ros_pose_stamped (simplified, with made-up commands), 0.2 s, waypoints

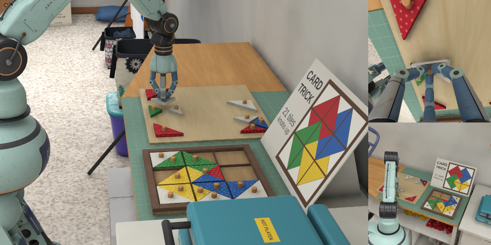R 465 243 55, 0 0 -100, 78 -62 0, 8, tips 0 -11 146, 10 6 146, -11 6 146. Base. Camera 249 -1655 842, 14 90 -42, 99 -14 2
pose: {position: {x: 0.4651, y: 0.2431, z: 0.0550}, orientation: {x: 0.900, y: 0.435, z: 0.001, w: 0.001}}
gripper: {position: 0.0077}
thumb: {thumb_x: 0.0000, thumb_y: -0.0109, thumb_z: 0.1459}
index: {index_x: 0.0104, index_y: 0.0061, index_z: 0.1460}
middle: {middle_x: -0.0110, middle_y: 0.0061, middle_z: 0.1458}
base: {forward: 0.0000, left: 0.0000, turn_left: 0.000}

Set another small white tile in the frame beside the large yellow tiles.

pose: {position: {x: 0.4634, y: 0.2272, z: 0.0770}, orientation: {x: 0.889, y: 0.459, z: 0.001, w: 0.001}}
gripper: {position: 0.0000}
thumb: {thumb_x: 0.0000, thumb_y: 0.0028, thumb_z: 0.1386}
index: {index_x: -0.0065, index_y: -0.0039, index_z: 0.1349}
middle: {middle_x: 0.0060, middle_y: -0.0039, middle_z: 0.1348}
